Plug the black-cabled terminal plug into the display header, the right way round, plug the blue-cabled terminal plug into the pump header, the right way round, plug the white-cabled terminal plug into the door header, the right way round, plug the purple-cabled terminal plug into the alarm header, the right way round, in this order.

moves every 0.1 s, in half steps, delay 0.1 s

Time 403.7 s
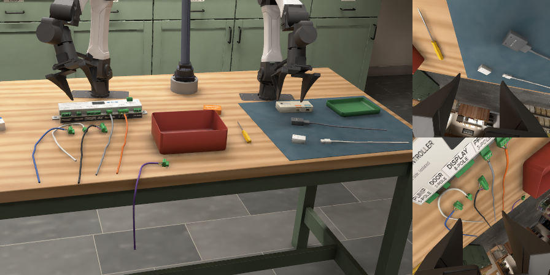C526 R415661647534583455592461497075 L573663667501585448598511518075

hold
R502502498500506502500
R506506498500516506500
R512510496502534510500
R518516492504550514493
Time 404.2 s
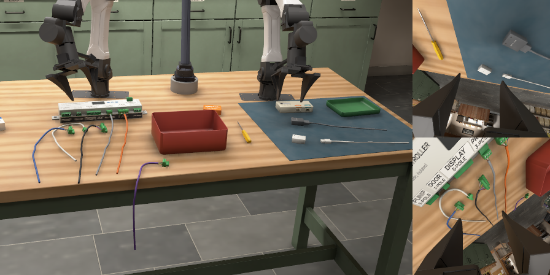C526 R416662647526584453592464486075 L573663667501585448598511518075

R522522492508564516500
R524528494514570516493
R524526494516572516500
R526522490516574516496
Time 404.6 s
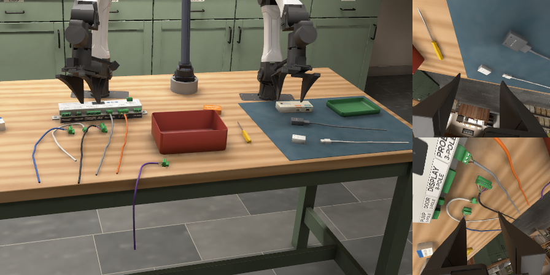C526 R421668646495590456579477443061 L573663667501585448598511518075

R528518490516572514500
R528520492518572510500
R524522496518564508500
R520524498516552506500
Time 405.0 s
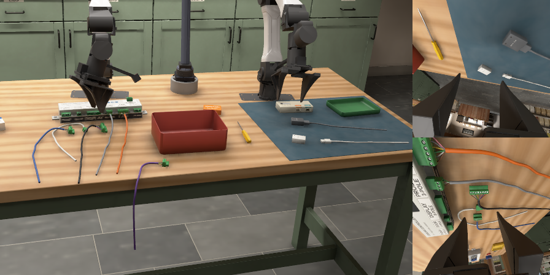C526 R427672644471593477543491410057 L573663667501585448598511518075

R514522498512536504500
R508520500508520502500
R504512500
hold
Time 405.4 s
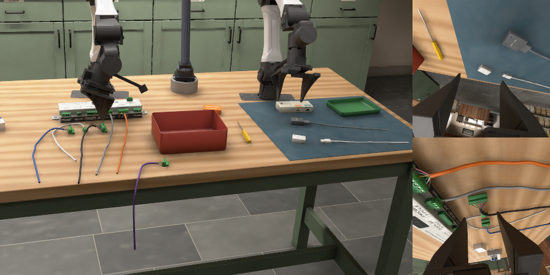C526 R429675644467593487527496404057 L573663667501585448598511518075

R500502500
hold
R502502500500500500497
R502510502502500500497
R502524504506500498500
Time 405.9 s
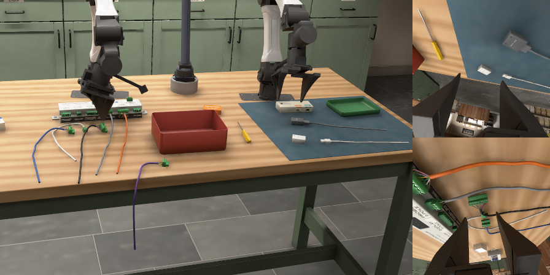C526 R429676644467593487527496404054 L573663667501585448598511518075

R500538504508500496500
R500546504506500496500
R496544502504500496500
R494534502502500498492
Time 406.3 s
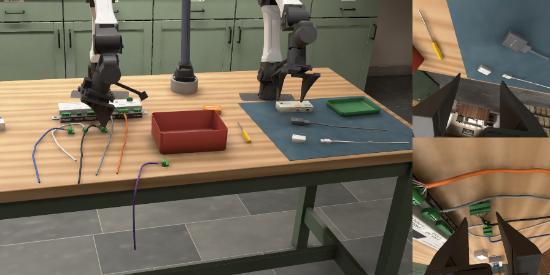C526 R428683644469595491527500404054 L573663667501585448598511518075

R494522500
R498514500
R500508500502500500500
hold
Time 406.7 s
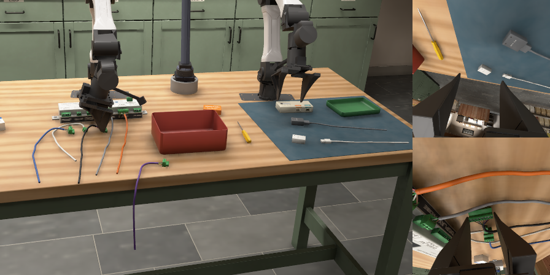C526 R428686644469595491527500404046 L573663667501585448598511518075

hold
R500502500500500500476
hold
hold
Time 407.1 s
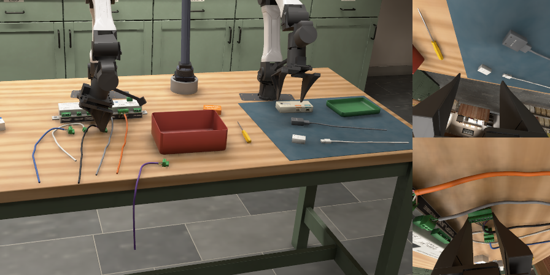C526 R428686644469595491527500404040 L573663667501585448598511518075

hold
R500502500502500500490
R500502500502500500490
R500502500500500500490
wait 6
R500488498
R500474498498500498500
R500458496498498498500
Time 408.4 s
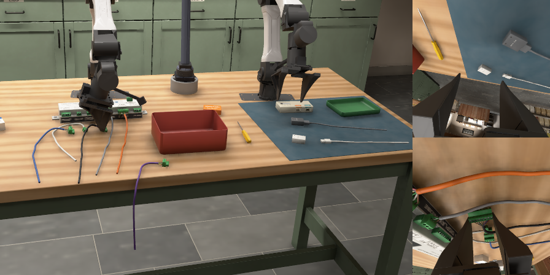C526 R428684644469595492527500404040 L573663667501585448598511518075

R500450496498492498500
R500456494498478494500
R500468496500462490500
R496486504506448488500
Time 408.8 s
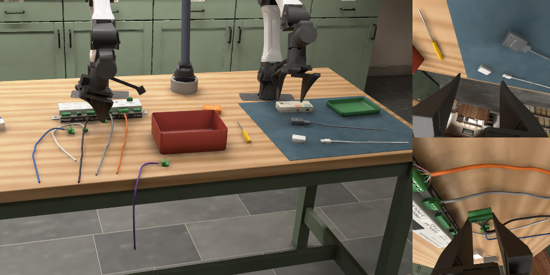C526 R428677644474596488540499408040 L573663667501585448598511518075

R494496506508436488500
R494502504508432488500
R496502502510430488500
R496502506514430488500
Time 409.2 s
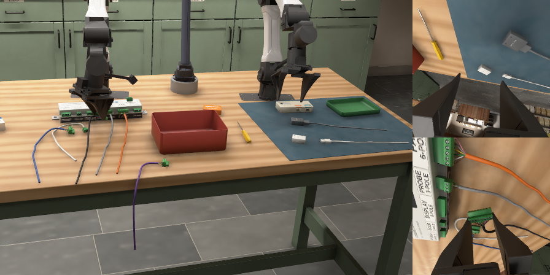C526 R426677645488598486577500436040 L573663667501585448598511518075

R494504508516430490500
R494504510516430494500
R496502508516430496500
R494502508518430498500
